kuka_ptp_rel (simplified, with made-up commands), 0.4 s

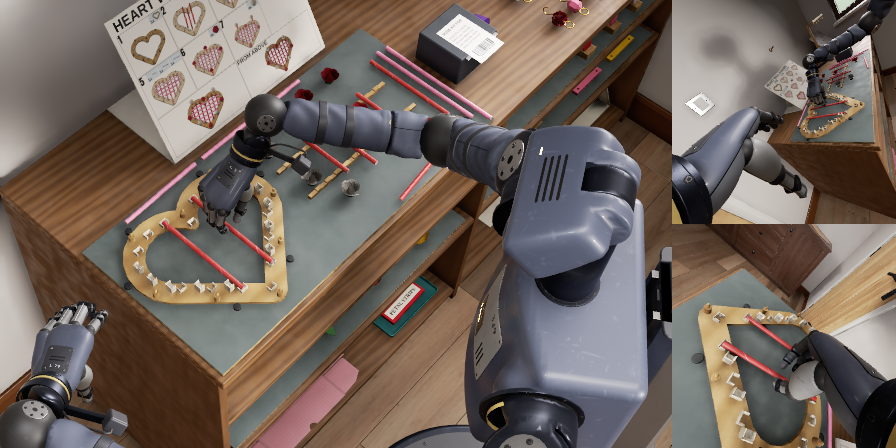R joints 24 42 -16 83 73 -74 -51, 544 -318 44, 0 0 -100, 55 83 0, 7, tips 15 31 125, 15 62 125, 6 44 74, -10 40 66, -21 39 60. L joints 71 18 -46 45 108 -81 -70, 661 70 247, -3 -40 -91, -5 91 -40, 96, tips 15 12 123, 21 -106 124, 4 -106 125, -13 -107 122, -28 -104 102. Torso joints 710. Camera 296 711 1621, 3 -56 -83, -99 -14 5

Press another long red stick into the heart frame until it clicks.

R: GRIP(0.0)
R: SET_thumb({thumb_x 0.9, thumb_y 5.9, thumb_z 0.0})
R: SET_index({index_x 1.4, index_y -5.0, index_z 0.5})
L: PTP_REL {A1 0.01, A2 -0.02, A3 0.00, A4 -0.07, A5 0.01, A6 -0.02, A7 -0.04}
